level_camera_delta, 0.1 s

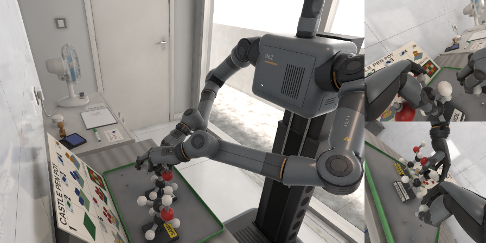R -56 599 776, -41 88 -22, -42 -40 -82, 18, tips 17 30 123, 25 64 124, 6 65 124, -14 43 56. L -86 539 658, -30 93 20, 95 31 -1, 90, tips 18 6 124, 28 -100 125, 6 -101 125, -13 -42 58. Base. Camera 1481, 1 47 88, 100 -2 0

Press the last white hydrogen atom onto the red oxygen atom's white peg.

R500500500500500500485t504528489i499485495m500485494r500500500 L500500500500500500505t500503500i500497500m500497500r500501505 B500500500
